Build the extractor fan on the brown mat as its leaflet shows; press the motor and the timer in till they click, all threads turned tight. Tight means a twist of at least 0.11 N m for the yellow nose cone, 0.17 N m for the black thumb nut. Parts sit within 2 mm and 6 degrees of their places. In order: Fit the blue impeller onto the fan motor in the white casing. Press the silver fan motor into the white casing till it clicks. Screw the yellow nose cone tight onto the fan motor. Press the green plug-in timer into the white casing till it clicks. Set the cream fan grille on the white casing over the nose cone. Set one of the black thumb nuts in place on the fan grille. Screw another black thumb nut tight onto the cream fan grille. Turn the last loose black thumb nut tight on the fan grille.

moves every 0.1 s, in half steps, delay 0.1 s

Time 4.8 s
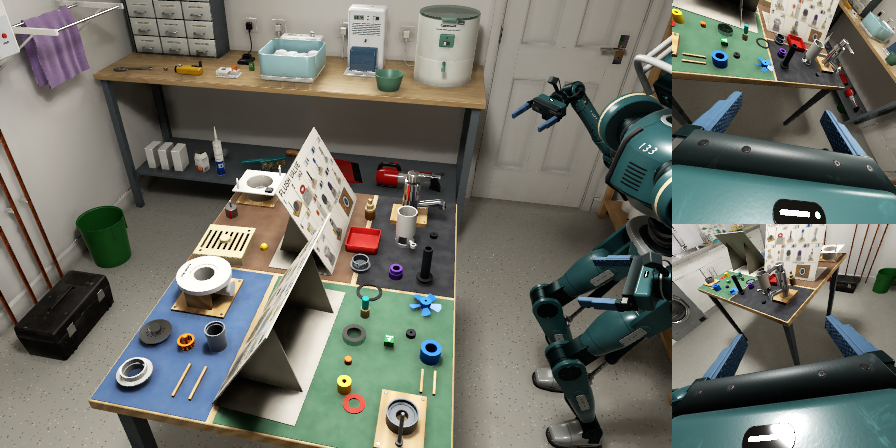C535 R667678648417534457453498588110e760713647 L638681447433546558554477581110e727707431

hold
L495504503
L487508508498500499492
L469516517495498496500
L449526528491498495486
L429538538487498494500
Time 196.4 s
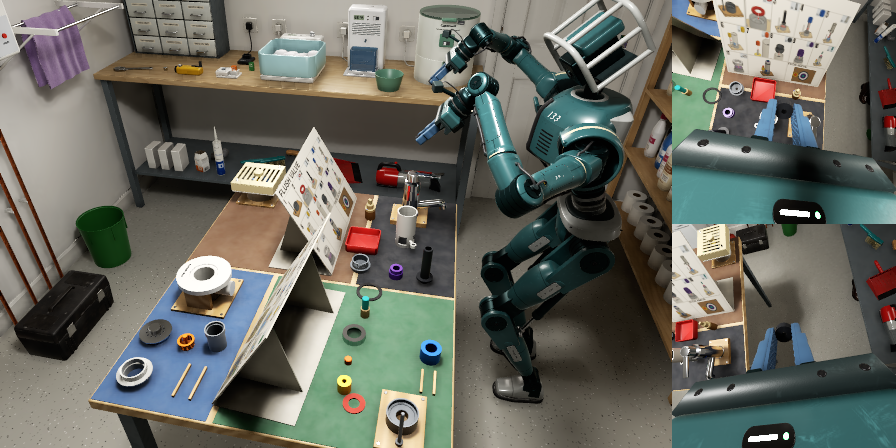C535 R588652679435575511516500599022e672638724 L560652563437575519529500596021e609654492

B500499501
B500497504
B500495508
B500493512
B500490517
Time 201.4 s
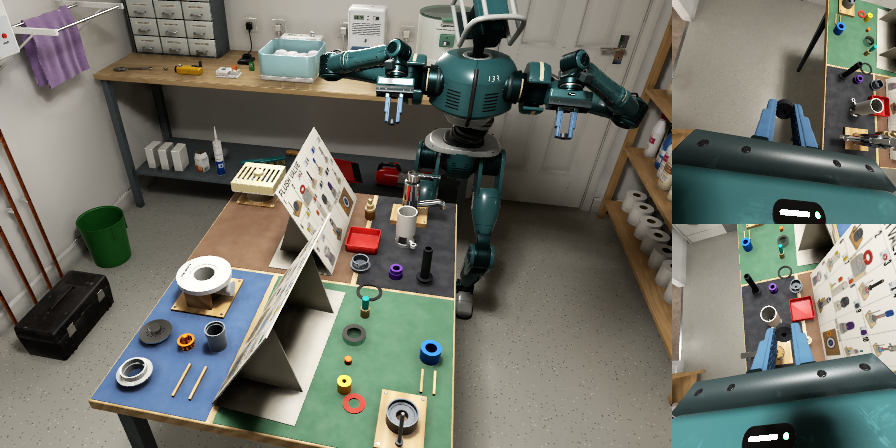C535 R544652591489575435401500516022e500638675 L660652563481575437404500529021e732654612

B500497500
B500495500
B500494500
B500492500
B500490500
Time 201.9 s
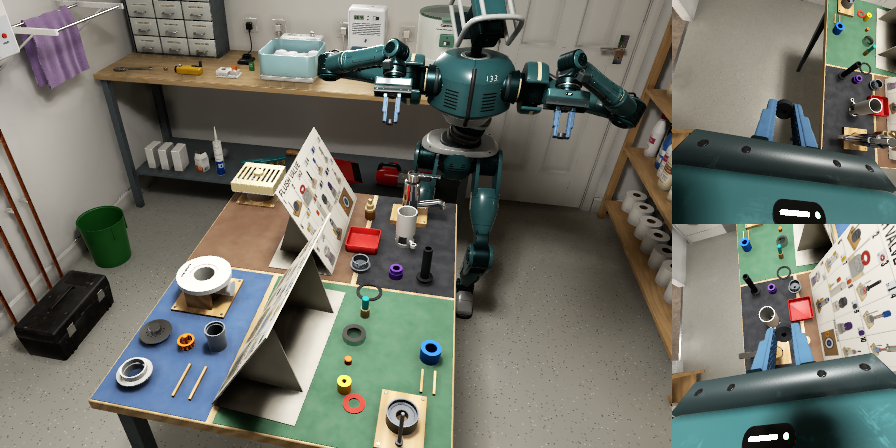C535 R542652591489575435401500517022e497638676 L658652564481575437404500529021e729654612

B500489500
B500487500
B500485500
B500483500
B500482500
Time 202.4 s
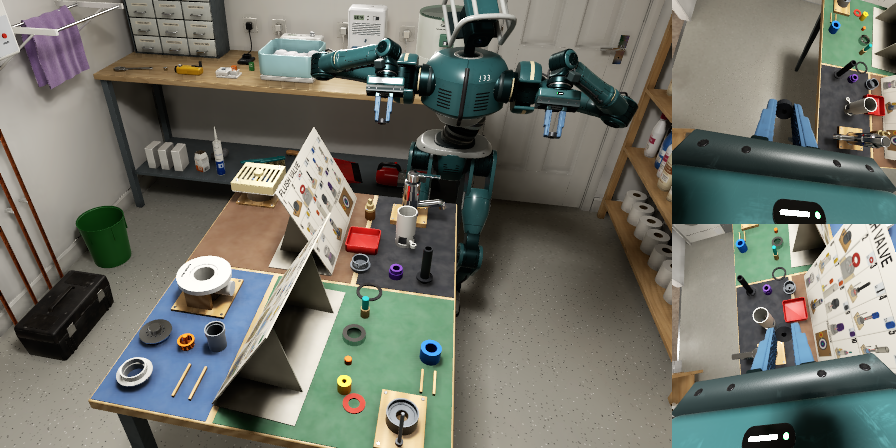C535 R535652593489575435401500517022e490638678 L651652565481575437404500529021e721654614

B500480500
B500479500
B500477500
B500476500
B500474499
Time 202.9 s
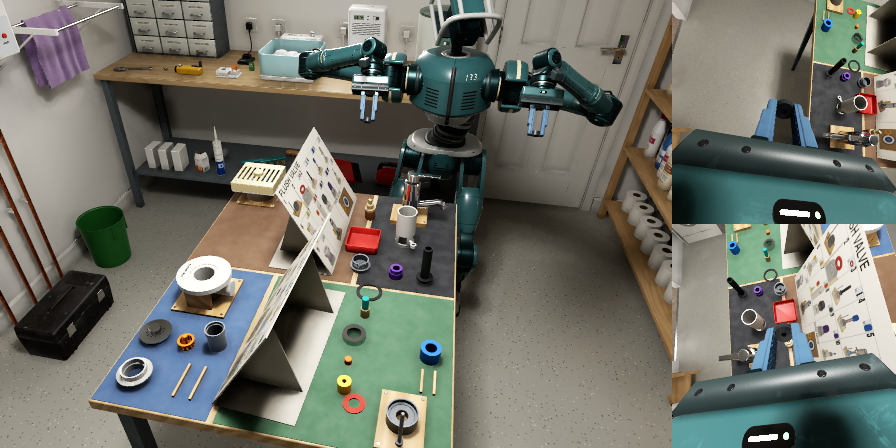C535 R523652596489575435401500517022e478638681 L640652568481575437404500529021e710654617

B500473499
B500472500
B500470500
B500469500
B500468500
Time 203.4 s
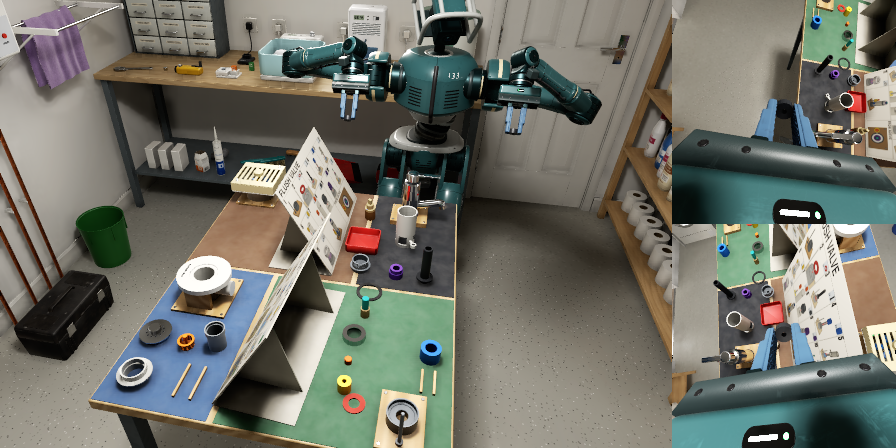C535 R508652600489575435401500517022e462638684 L624652572481575437404500529021e694654620

B500467500
B500466499
B500465499
B500464500
B500463500
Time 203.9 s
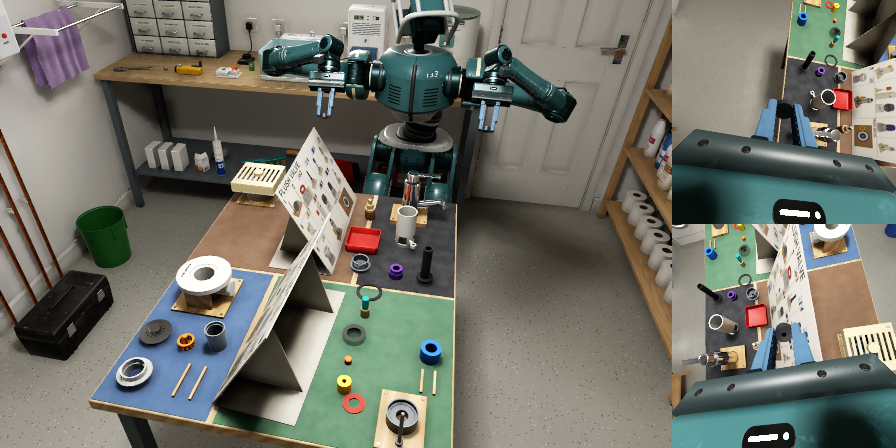C535 R489652604489575435401500517022e443638689 L605652576481575437404500530021e675654625

B500463500
B500462500
B500461499
B500461499
B500461500
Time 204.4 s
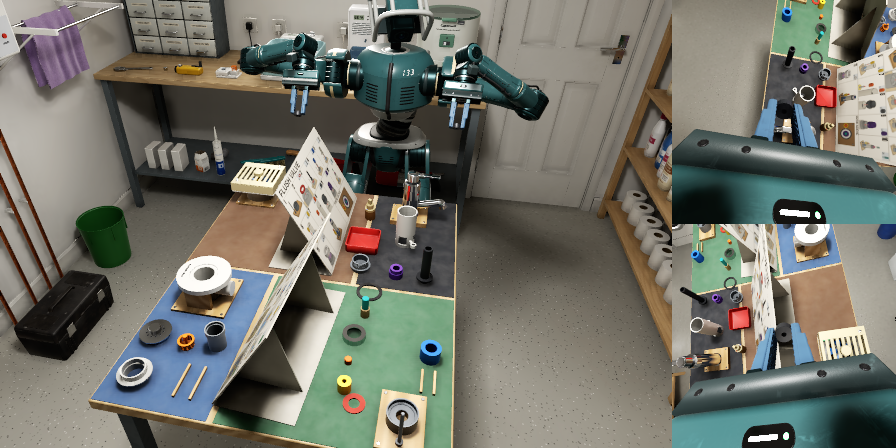C535 R468652609489575435401500517022e422638694 L584652581481575437405500530021e654654629

B500461500
B500460500
B500460499
B500460499
B500460500
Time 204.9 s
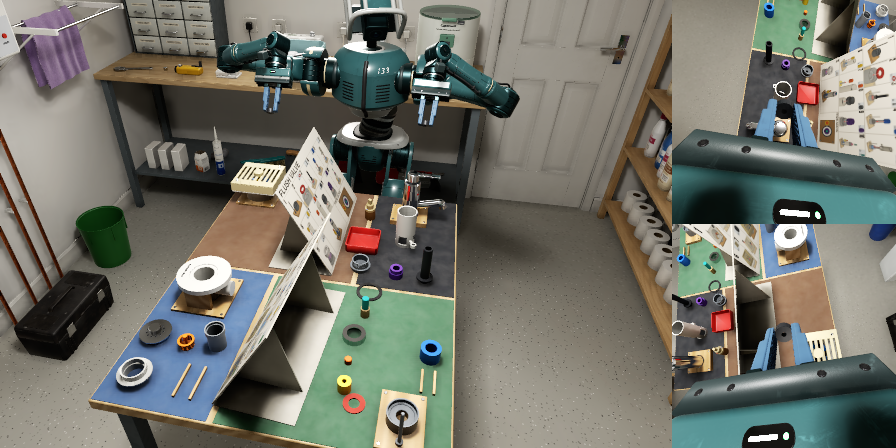C535 R447652614489575435401500517022e401638700 L563652586481575437405500530021e632654634

B500460500
B500460500
B500461500
B500461500
B500462499
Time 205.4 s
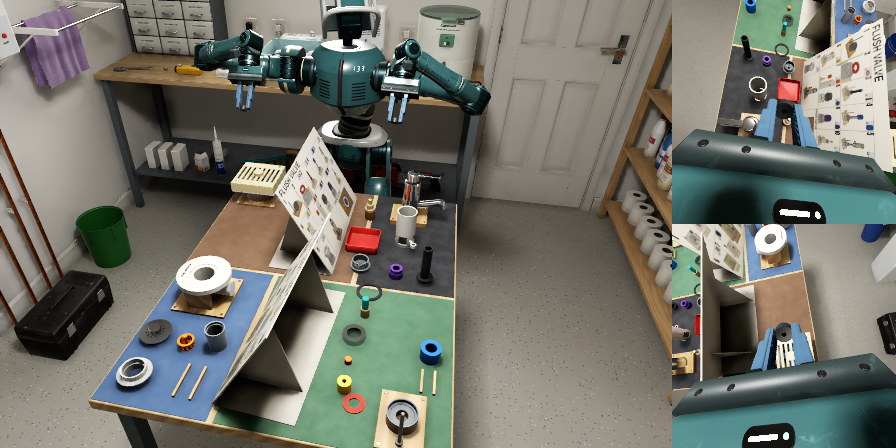C535 R425652619489575435401500517022e379638705 L541652591481575437405500530021e611654640

B500462499
B500462500
B500463500
B500464500
B500465499
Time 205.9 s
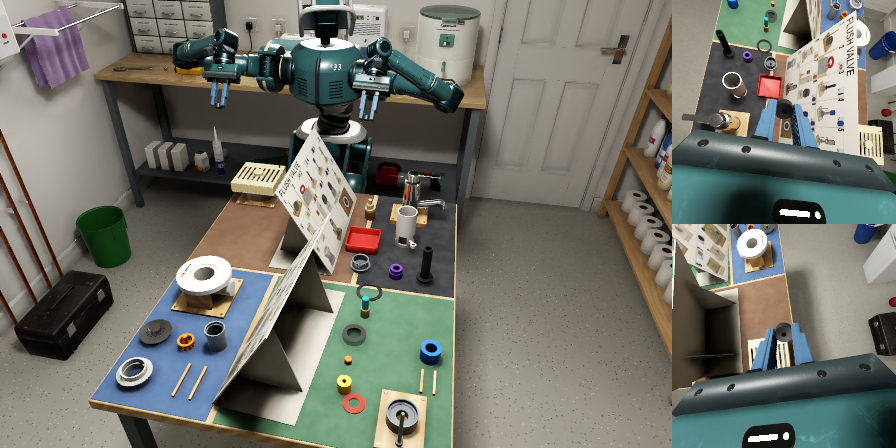C535 R405652625489575435402500517022e359638710 L520652596481575437405500530021e590654644

B500466499
B500467500
B500468500
B500469500
B500470500
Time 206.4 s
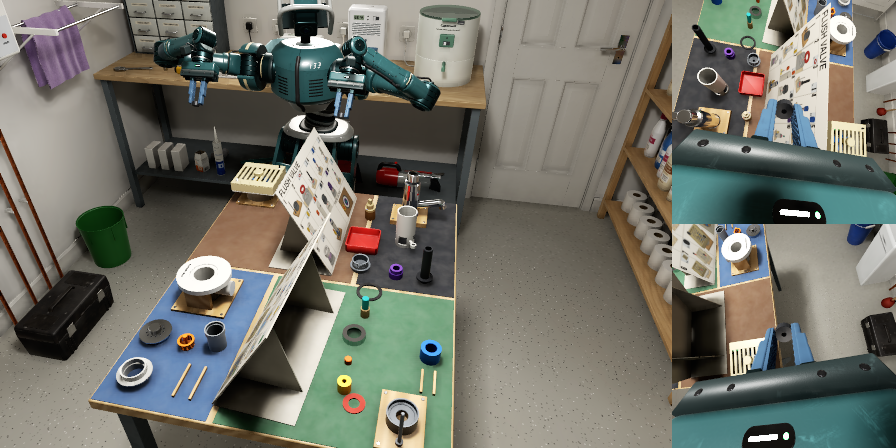C535 R387652629489575435402500517022e341638714 L502652600480575437405500530021e573654649

B500471500
B500473499
B500474499
B500475500
B500477500
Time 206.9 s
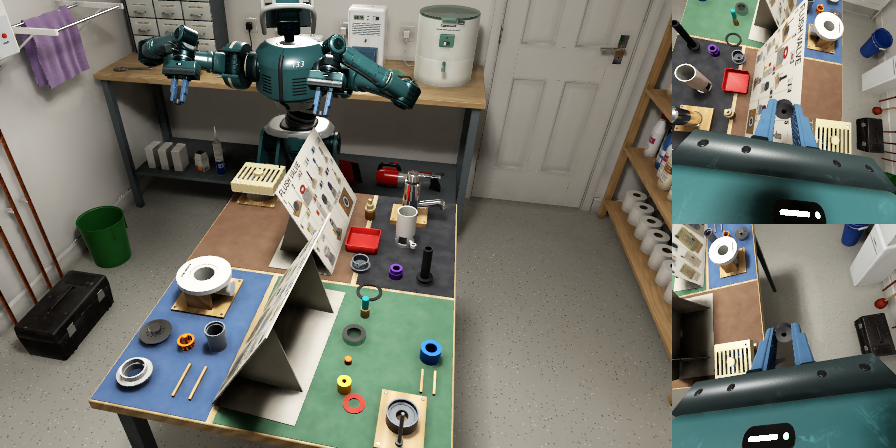C535 R371652633489575435402500518022e327638718 L487652604480575437405500530021e558654652

B500479500
B500480500
B500481500
B500483500
B500485500
